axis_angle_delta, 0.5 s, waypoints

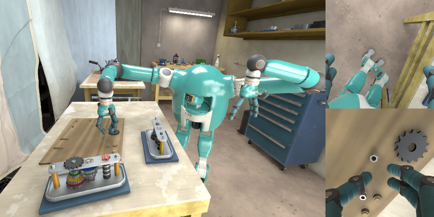R 500 -406 62, 0 1 -100, -91 42 0, 22, tips 0 -20 146, 12 19 147, -12 19 147. L 358 231 218, 0 0 -100, 69 -73 0, 126, tips 0 75 145, 12 -74 147, -12 -74 147. Base. Camera 1170 75 503, -90 -26 -36, -30 95 7

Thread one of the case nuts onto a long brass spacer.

right position: 0.5 -2.2 -0.8; rotation: -0.04 -0.05 -1.00 4.7; gripper: 2.2; thumb: 0.0 0.1 0.0; index: 0.0 0.0 0.0; middle: 0.0 0.0 0.0
left position: 0.0 0.0 0.0
